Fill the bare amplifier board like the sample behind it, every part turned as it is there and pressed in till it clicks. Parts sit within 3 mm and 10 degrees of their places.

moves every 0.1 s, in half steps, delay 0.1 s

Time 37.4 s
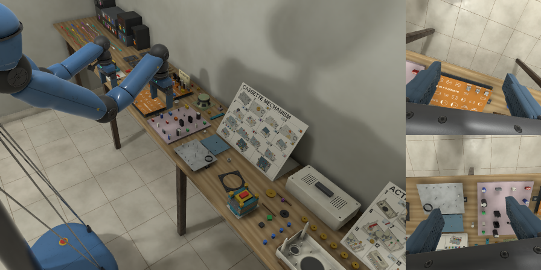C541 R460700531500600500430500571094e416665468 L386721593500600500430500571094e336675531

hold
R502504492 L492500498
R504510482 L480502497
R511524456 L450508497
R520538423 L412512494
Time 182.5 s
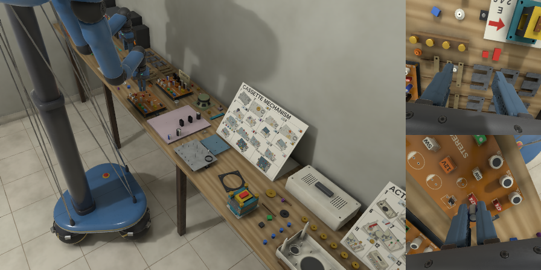C541 R418754640501600500405500469014e405684562 L391726703500600500443500582060e350687638

R487510520502468502500
R496520508502486500500
R498528500
R500524498
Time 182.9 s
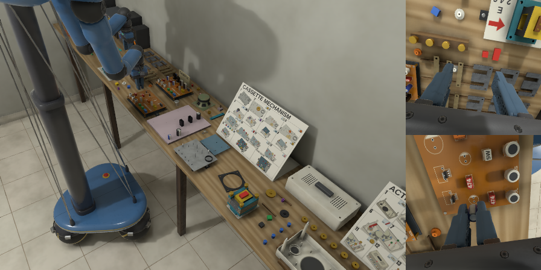C541 R414757645500600500419500441014e404682568 L391726703500600500443500582060e350687638

R500514500
R500506500
hold
hold
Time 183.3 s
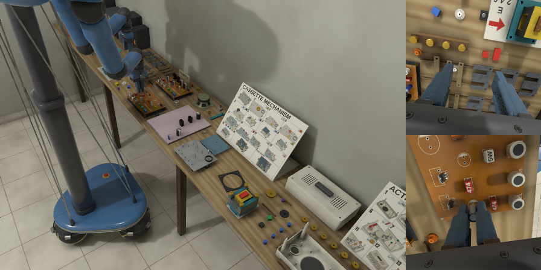C541 R414761645500600500419500441014e404682568 L391726703500600500443500582060e350687638

hold
R500502500
R500506500
R500508500
R500508500
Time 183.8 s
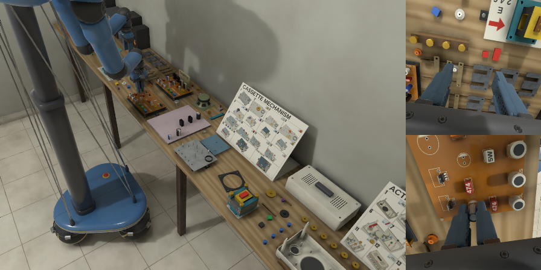C541 R414761645500600500419500441014e404682568 L391726703500600500443500582060e350687638

R500508500
R500510500
R500512500
R500514498
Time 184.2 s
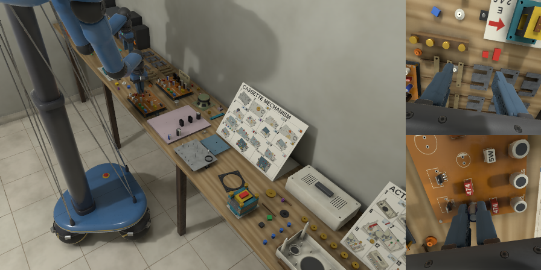C541 R414763645500600500419500441014e404681569 L391726703500600500443500582060e350687638

R500516498
R500516498
R500516498
hold
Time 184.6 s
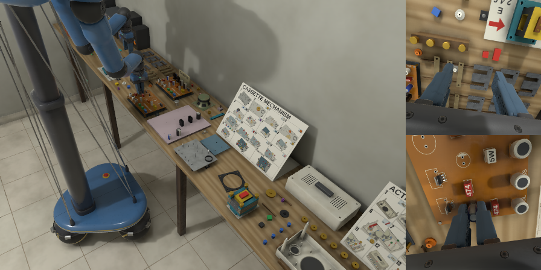C541 R414764645500600500419500441014e404681570 L391726703500600500443500582060e350687638

hold
hold
R500508498
R500502498500500500510
R500500498500500500508
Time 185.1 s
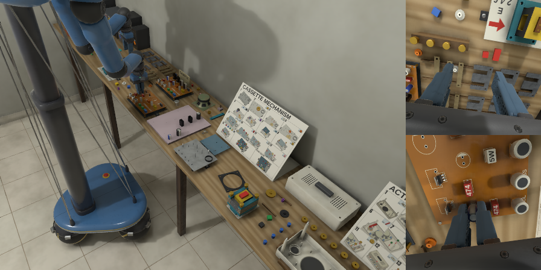C541 R414764645500600500419500442014e404681570 L391726703500600500443500582060e350687638

hold
hold
R500498498
R500494498
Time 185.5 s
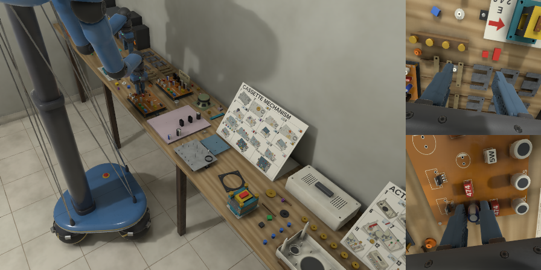C541 R414764645500600500419500441022e404681569 L391726703500600500443500582060e350687638

R500488500
R500478500
R500470498
R506474490
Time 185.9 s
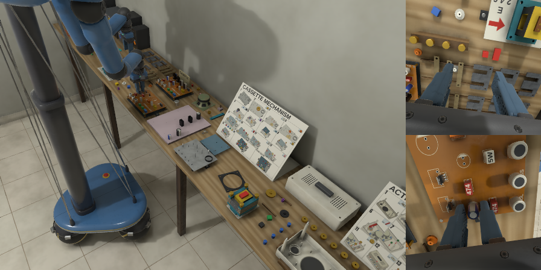C541 R414761645500600500419500442022e404682568 L391726703500600500443500582060e350687638

R513484474500500500510
R527494445
R544500417
R553502399
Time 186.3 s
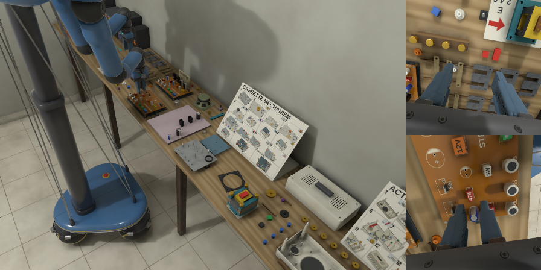C541 R419757636500600500419500441023e404686556 L391726703500600500443500582060e350687638

R555500393
R555500393
R555500393
R555500393
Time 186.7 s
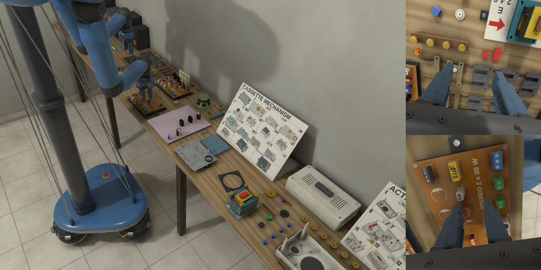C541 R430757616500600501419500441032e403690540 L391726703500600500443500582060e350687638

R555502395
R557502395
R557500393
R557500393
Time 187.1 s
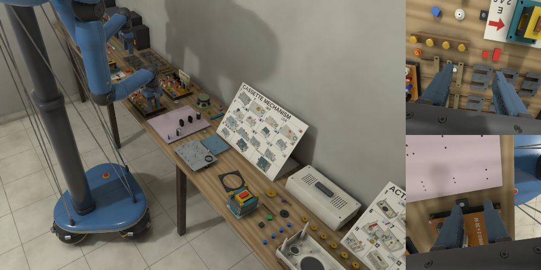C541 R442757592500600501419500442032e397690526 L391726703500600500443500582060e350687638

R557502393
R557502393
R557500395
R557500399
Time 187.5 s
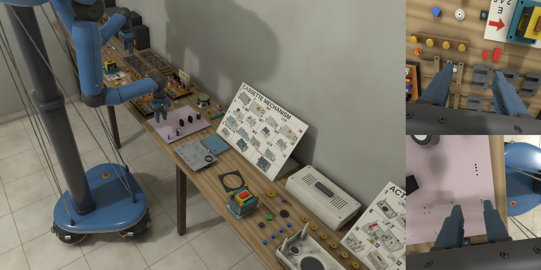C541 R455757566500600501419500442032e387689524 L391726703500600500443500582060e350687638

R550502407
R536504433
R521506463
R510506484
